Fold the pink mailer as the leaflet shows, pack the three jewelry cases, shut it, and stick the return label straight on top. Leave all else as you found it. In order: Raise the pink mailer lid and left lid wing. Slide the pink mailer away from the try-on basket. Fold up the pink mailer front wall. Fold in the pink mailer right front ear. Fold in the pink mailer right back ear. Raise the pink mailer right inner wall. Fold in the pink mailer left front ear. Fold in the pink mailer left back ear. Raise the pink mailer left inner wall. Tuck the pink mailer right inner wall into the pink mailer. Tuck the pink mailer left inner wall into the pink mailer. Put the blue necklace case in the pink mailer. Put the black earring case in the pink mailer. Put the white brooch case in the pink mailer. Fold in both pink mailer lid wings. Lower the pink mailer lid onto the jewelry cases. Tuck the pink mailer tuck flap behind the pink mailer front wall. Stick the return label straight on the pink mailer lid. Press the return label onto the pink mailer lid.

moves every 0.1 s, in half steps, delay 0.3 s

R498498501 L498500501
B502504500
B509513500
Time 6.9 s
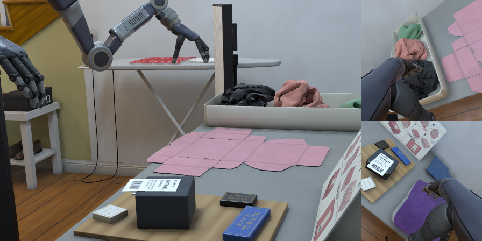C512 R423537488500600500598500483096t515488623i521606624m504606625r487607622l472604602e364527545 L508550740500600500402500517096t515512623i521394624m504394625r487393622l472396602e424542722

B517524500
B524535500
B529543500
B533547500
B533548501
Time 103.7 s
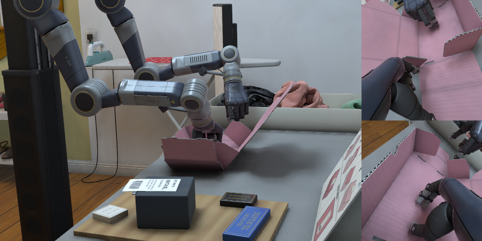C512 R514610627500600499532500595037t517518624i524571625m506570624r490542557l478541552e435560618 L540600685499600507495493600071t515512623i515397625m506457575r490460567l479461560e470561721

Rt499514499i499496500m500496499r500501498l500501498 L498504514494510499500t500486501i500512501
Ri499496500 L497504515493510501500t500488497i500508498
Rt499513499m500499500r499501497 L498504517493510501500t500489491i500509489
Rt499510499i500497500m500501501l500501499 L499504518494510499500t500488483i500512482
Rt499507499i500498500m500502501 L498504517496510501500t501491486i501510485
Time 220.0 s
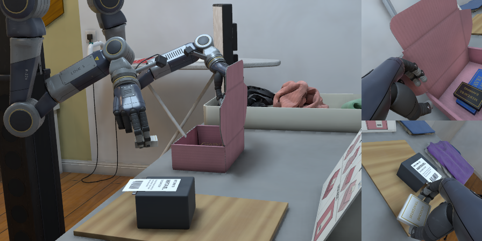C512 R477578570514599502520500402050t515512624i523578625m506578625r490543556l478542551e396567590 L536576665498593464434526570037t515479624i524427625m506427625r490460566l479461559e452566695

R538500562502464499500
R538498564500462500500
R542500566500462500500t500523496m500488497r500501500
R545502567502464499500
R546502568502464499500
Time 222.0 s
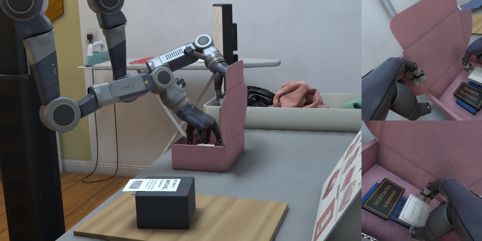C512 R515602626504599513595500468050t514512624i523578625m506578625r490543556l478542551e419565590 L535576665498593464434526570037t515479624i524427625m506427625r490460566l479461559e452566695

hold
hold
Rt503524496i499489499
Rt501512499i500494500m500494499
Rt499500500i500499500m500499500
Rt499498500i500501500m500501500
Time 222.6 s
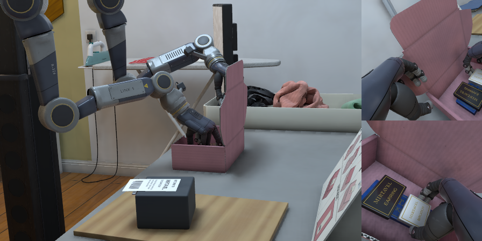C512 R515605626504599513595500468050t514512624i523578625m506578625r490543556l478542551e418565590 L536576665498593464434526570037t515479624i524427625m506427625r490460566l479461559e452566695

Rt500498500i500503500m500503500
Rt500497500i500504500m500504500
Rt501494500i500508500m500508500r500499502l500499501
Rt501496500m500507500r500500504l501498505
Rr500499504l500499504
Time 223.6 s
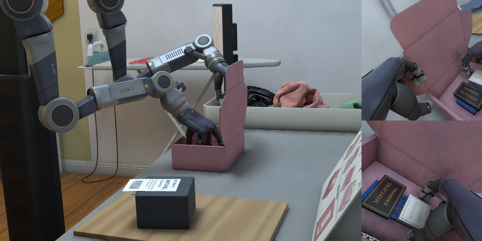C512 R515605626504599513595500468067t515505625i524587626m506588625r490541561l478539556e418565590 L536576665498593464434526570037t515479624i524427625m506427625r490460566l479461559e452566695

Rr500500501l500500501
hold
R497476500
R498432501
R497404492e521496494
R490400480503498498500e514496492
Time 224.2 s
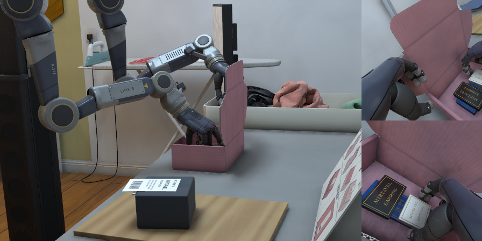C512 R514604626504599513595500468067t515506625i524587626m506588625r490540566l479539560e418565590 L536576665498593464434526570037t515479624i524427625m506427625r490460566l479461559e452566695

R478414459506494495500
R467434435508490494500
R457454416511490491500
R456464408513490490500
R454470406513488490500
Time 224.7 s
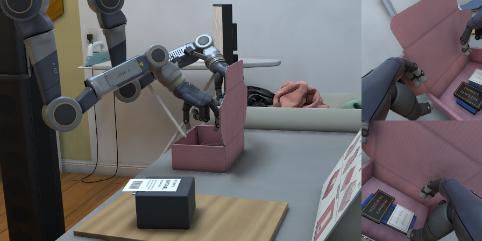C512 R512581620507598517596498471067t515506625i524587626m506588625r490540566l479539560e417566588 L536576665498593464434526570037t515479624i524427625m506427625r490460566l479461559e452566695

R456470408513488490500
R456470408514488492500
R456472408514488492500
R464478429509490493500
R481488466
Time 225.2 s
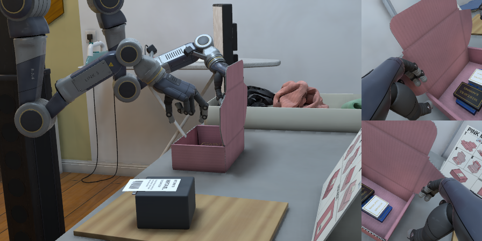C512 R500572595513595529598492480067t515506625i524587626m506588625r490540566l479539560e401567590 L535576665498593464434526570037t515479624i524427625m506427625r490460566l479461559e452566695

R495496494502498499500
hold
hold
B497503501
B489511502
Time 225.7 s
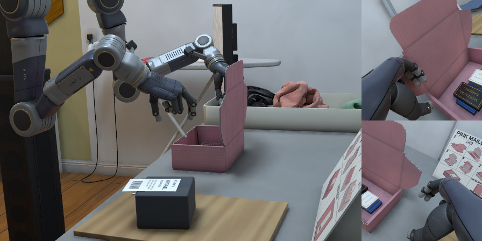C512 R495568583516592536598489485067t515506625i524587626m506588625r490540566l479539560e401567591 L536576665498593464434526570037t515479624i524427625m506427625r490460566l479461559e452566695

B479521504
B469531506
B463537507
B461539507
B464536507
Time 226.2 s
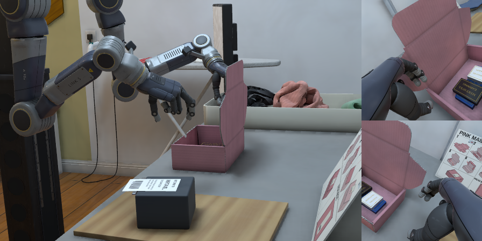C512 R492568591515592536598489486067t515506625i524587626m506588625r490540566l479539560e396567602 L532576672499594465433525570037t515479624i524427625m506427625r490460566l479461559e446566706

B471530505
B480520503
B491508502
hold
hold
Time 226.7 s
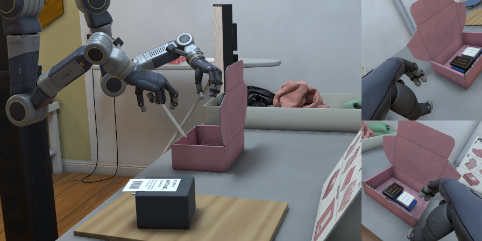C512 R481567620515592536599489488067t515506625i524587626m506588625r490540566l479539560e387567624 L520576702500593464432526568037t515479624i524427625m506427625r490460566l479461559e435566730

hold
hold
hold
hold
hold
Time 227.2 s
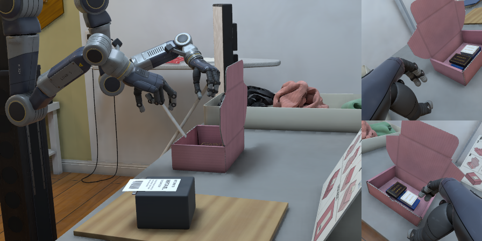C512 R481568619514592536599489488067t515506625i524587626m506588625r490540566l479539560e387567624 L519576701499594465431525568037t515479624i524427625m506427625r490460566l479461559e434566730

hold
hold
R521486471507504499500t500502500i500498500m500497500 L521480488495492509500t500498500i499503500m500503500
R544472443516508500500t500511500i500489500m500488500 L543462477488484517500t501497500i499502500m500501500
R556468428518508501500i500489500m500488500 L553456471486480521500t501488498i499506499m500505499r500500498l500499499
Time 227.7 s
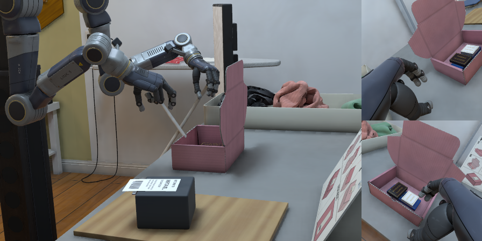C512 R481568620514592536599489489067t515506625i524587626m506588625r490540566l479539560e387567625 L519576702500593464431526568037t515479624i524427625m506427625r490460566l479461559e434566730

R556468428518508501500t500511500i500489500m500488500 L555456470484480522500t500498500i500501500m500501500r499500500l500500501
R553468431518510501500t500510500m500495500 L552454472484480522500t500492498i500505499m500505499r500500498l501499499
R551466432517510499500t500503500i500494500m500495500 L550454473485480520500t499505502i501498501m500499501r500500501l501500501
R551466432517510499500t500503500 L550454473485480520500
R553468431517510499500t500502499i500497499 L549456472486482521500t500505501
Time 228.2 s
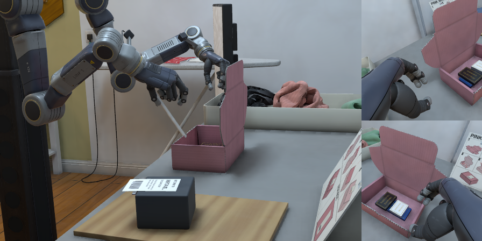C512 R494561605516586548598492481041t515518625i524575626m506574625r490540566l479539560e407564614 L531566695490588453418519554026t515472623i523432625m506431625r490460565l478461559e450561733

R553470431517510499500t501509498i500495499m500495499r500500498l500500498 L551456471486482521500i500499500
R552472434517510499500t500502500i501500500m500499500r500500501l500499500 L551458471485480520500
R555480444517510499500i500501500m500501500r500500501 L543472461485480520500
R556496464516508500500r500500501l500500501 L532492450488484517500
R545526505510506500500 L511522443493490511500
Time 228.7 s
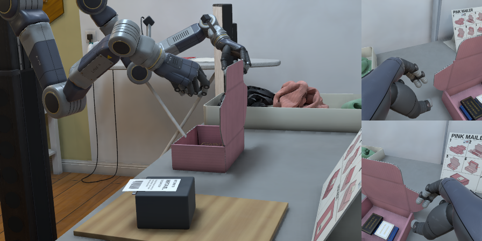C512 R509552586521577561596497472026t515526623i524568625m506568625r490540565l479539559e424555601 L546553687482577439407508537031t515476624i524430626m506430625r490460566l479461560e464554733

R528550542 L493546442
R516554553 L483552450
R511544547 L482544458
R511540540 L486540463
R510538535 L487536464
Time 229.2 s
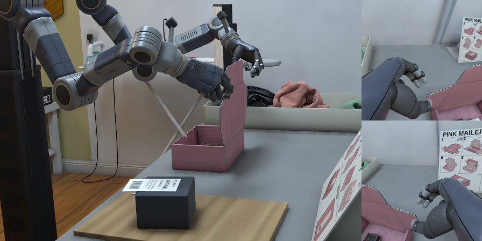C512 R521558586523570567594500467030t515524624i524569625m506570625r490540566l478539560e427554603 L550558672480571432404499527031t515476624i524430626m506430625r490460566l479461560e464554727

R506524523 L493522478
hold
hold
hold
hold
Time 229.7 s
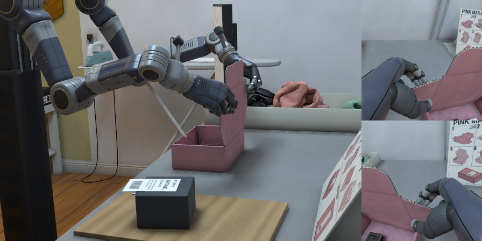C512 R524567594524571567594500466030t515524624i524569625m506570625r490540566l478539560e424556607 L548567664481571432404500527031t515476624i524430626m506430625r490460566l479461560e461556725

L497498500
Rt500506500i500496500m500495500 Lt500495500i500506500m500505500
hold
Rt500506500m500495500 Li500506500m500505500
Rt500505500i500496500m500495500 Lt500496500i500506500m500505500
Rt500504500m500495500 Li500506500m500505500
Rt500504500i500496500m500495500 Lt500496500i500506500m500505500
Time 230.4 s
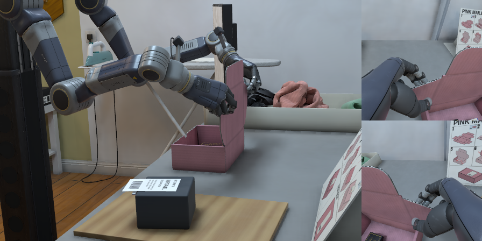C512 R524566594524571567594500466022t515529625i524566625m506566625r490540566l478539560e424556607 L548566664481571432404500527022t515472624i524435626m506435625r490460566l479461560e461557725

Rt500505500i500496500m500495500 Lt500496500i500507500m500505500
Rt500505500i500496500m500495500 Lt500496500i500507499m500505499
Rt500505500i500496500m500495500 Lt500496500i499504499m500506499
Rt500505500i500496500m500495500 Lt500496500i499500499m500505500
Rt500505500i500496501m500495500 Lt500496500m500504500
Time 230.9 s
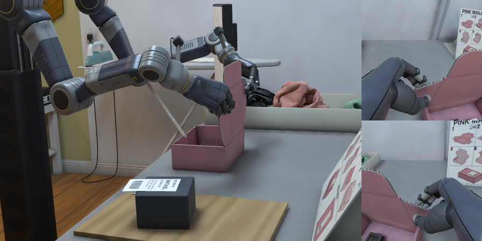C512 R524566594524571567594500466008t515536625i524560625m506558625r490540566l478539560e424556607 L548566664481571432404500527008t515467624i524444626m506442626r490460566l479461560e461557725

Rt500500499i500496500m500500499 Lt500496500i500499500m500499500
Rt500500499i500494500 Lt500497499i500501500m500501499
Rt500506498i499498499m500495498 Lt500493497i499504499m500504498r500500498l500500498
Rt501512497i499497498m500493498r500500498l501500498 Lt501490496i499506498m500507497r500500497
Rt501517495i498495497m499492497r500500497 Lt501489496r500500497l501500497
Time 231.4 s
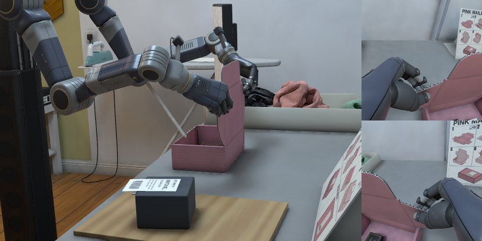C512 R524566594524571567594500466001t515539625i524555626m506555626r490540566l478539560e424556607 L548566664481571432404500527002t515463625i523445625m506447626r490460566l479461560e461557725

Rr500500497l501500497 Lm499507497r500500497
Rt501515495m499492496r500500497 Lr500500497l501500497
Rr500500497l501500497 Lr500500497
Rt502514495r500500497 Lr500500497l500500498
Lr500499497l500500498
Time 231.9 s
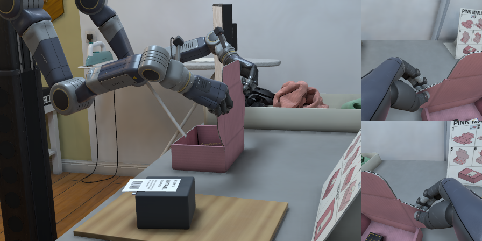C512 R524566594524571567594500466000t515541625i523554625m506554626r490540564l479539557e424556607 L548566664481571432404500527000t515461624i523447625m506447625r490460562l479461557e461557725

Rm499491496r500500497l500500498
Lr500499498l500499498
R498500501
Rr500501498l500501499
Lr499499499l500499499
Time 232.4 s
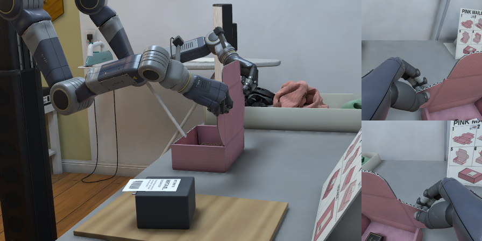C512 R524566594524571567594500466000t515541625i523554625m506554626r491540559l479539553e424556607 L548566664481571432404500527000t515461624i523447625m506448625r490459558l479460553e461557725

hold
Rt501514495r499501499l500501499
R497500502500502500500 L498498501500498500500r500498499l500499500
R494500505500514500500 L496498501500492500500
R489500506500526500500r500502499l500501499 L492498503500484500500
R488500507500528500500 L490498503500478500500
R488500507500526500500 L490498503500476500500
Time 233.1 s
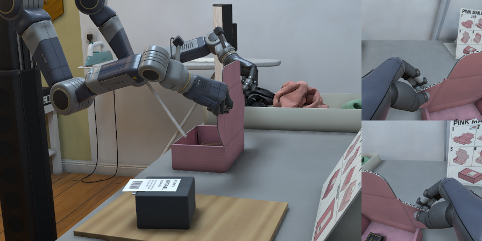C512 R524566594525571566594500465000t515541625i523554625m506554626r490541556l478541551e423557608 L548566664482571432403500525000t515461624i523447625m506448625r490457556l478458551e460557725

R489500506500524500500i499495498m499490495 L488498501500478500500
R492500506501524502500 L490500500500476500500
R491502507501530502500 L487500500500472500500
R487502510500534500500 L483500501500468500500
R485502514500534500500 L482500499500466500500
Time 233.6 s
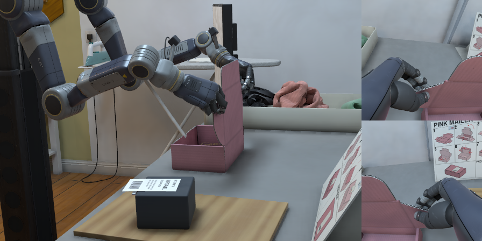C512 R522566595539571559583499445000t515541625i523554625m506554626r490543556l478542551e416561613 L546566664494571430400500508000t515461624i523448625m506447625r490457556l478458551e453560724

R487502515502532499500i500497499m500488494 L482500496500466500500
R488502514502528499500 L483500495497472500500
R491502515503524498500 L485500494496476498500
R492502516503522498500 L484500492496478498500
R492502519503522498500t504512496m499487493 L483498491497480500500m500508496
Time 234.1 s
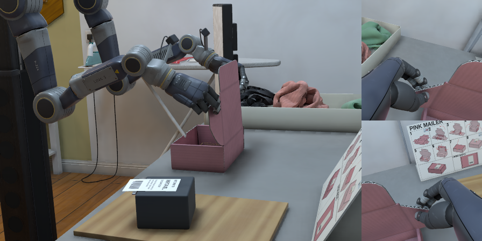C512 R520566597557570543561499421000t513541625i523553625m506556627r490543556l478542551e407565620 L543567665518571431403500475000t514461624i523448624m506447626r490457556l478458551e442564721

R495502519503520498500 L484500490497480500500
R494502522503520498500 L485500487496478498500
R492504529502526496500 L478502484494474499500
R490504533502530493500 L471504482493470498500
R491506530503526495500 L472504484495476497500
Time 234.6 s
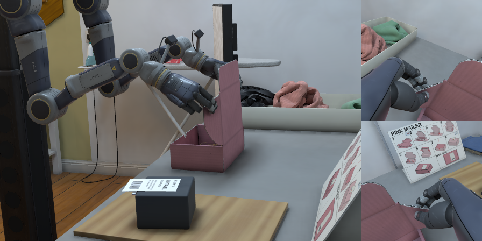C512 R518567599566568532543500410000t515541625i524554625m508555626r490543556l478542551e402566623 L541567664533568435411501455000t515461624i523447625m507447625r490457556l478458551e436566720

R493506526502518496500 L476504486496484498500
R494506525502516496500 L480504485496486498500
R494506525502516496500 L481506482498484497500
R497506525502516496500i498493498 L481506479498484497500i498507497m499506497
R497508528502516496500 L478508479496484498500
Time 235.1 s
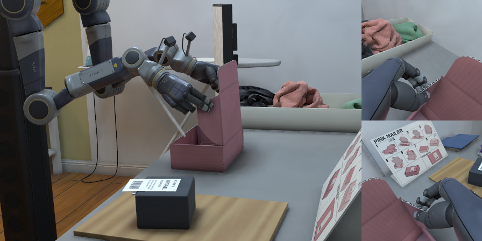C512 R516567604575564517523500403000t516541625i524555626m508553625r490543556l478542551e399566624 L536567662548564440422500437000t516461624i524446625m507448625r490457556l478458551e433566720

R489514529502512496500 L472514484496488498500
R481522528500506497500t499513495i499493497m498489494 L467520490496494498500
R473530527502502496500 L461530495496500498500
R470538526502498493500 L460536498495502497500
R470544521501496489500 L463542501494504492500t498490497i499509498
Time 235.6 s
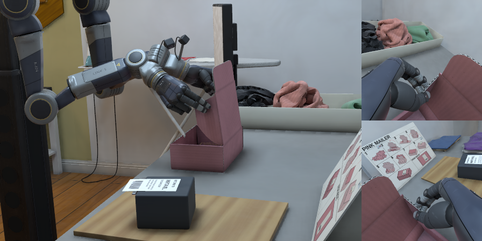C512 R514568608580560505506500400000t517541625i524556626m508554625r490543556l478542551e398566625 L532568660560560447434500425001t517461624i523444625m506448625r490457556l478458551e432566719

R472546517502494486500 L468546502490506490500
R475548514503492488500 L471548502490508490500
R480548510503490488500 L477546503491510492500
R482544506503490488500 L482544504491512492500
R485540504503490488500 L487538505492512493500t499489496m500505498
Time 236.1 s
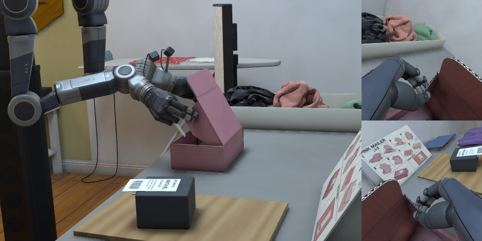C512 R504577612586551504505499400000t517540625i525557626m507554625r490543556l478542551e383566622 L522577663566550444435500424001t517462624i524443626m506448625r490457556l478458551e418566728

R494526505502492493500 L490526500495508497500
hold
R501506504
hold
Lt500491497i498507498m499504498
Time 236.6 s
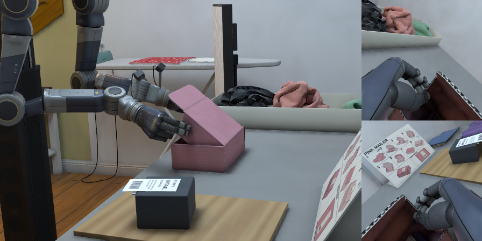C512 R501584612591542509510499401001t515539625i524556625m508554625r490543556l478542551e376565621 L519584665566541437430500428002t516463624i524444626m506448625r490457556l478458551e411565731

Lt500497499i499502499m500501499
Lt500501500i500499500m500499500
Lt500502500i500498500m500498500
Rt501515495i499495498 Lt500503500i500497500m500496500
Lt500505500i500497500m500495500
Lt500507500i500492499m500490500r500502504l501502502
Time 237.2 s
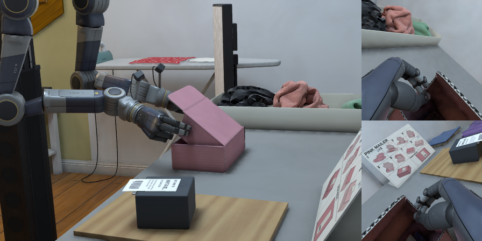C512 R501584612591542509510499401001t515539625i524556625m508554625r490543556l478542551e376565621 L519585664565541436430500428004t516464625i524443626m506447625r490457556l478458551e411565731

Lt500505500i500492499r500501503l500501503
Li499495498m500494500r500502507l501502505
Lm500497500r500501504l500500504
Li500502500m500499500r500500504l500500502
Li500503501r500500502l500500502
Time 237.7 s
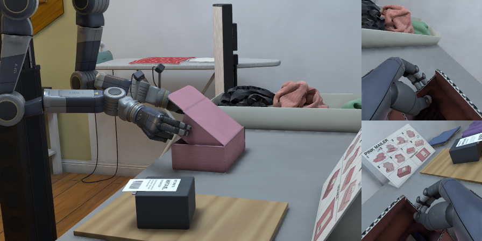C512 R501584612591542509510499401001t515539625i525556625m508554625r490543556l478542551e376565621 L519585664564542436430500429021t515471625i524433626m506436625r490458559l478460553e411565731

Lm500501500r500500502
Li500502500r500500502l500500502
L494496505i500502500r500500502
L466478519501502502500r500501501l501500501
L446458535504506502500
